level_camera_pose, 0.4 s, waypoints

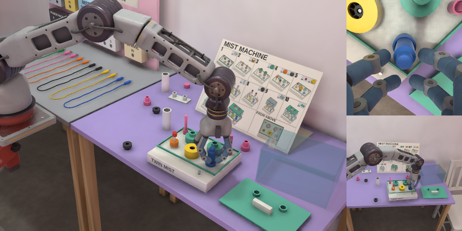R 140 786 1031, -1 100 0, 100 1 6, 33, tips 18 -24 147, 18 25 146, -18 14 144, -18 -12 144. Base. Camera 1634, 1 53 85, 100 -3 0
R535697508499600500600501506033t500500500i500500500m500500500r500500500 B500500500

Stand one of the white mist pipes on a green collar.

R535691508499600500600501506035t500499500i500501500m500511503r500488503
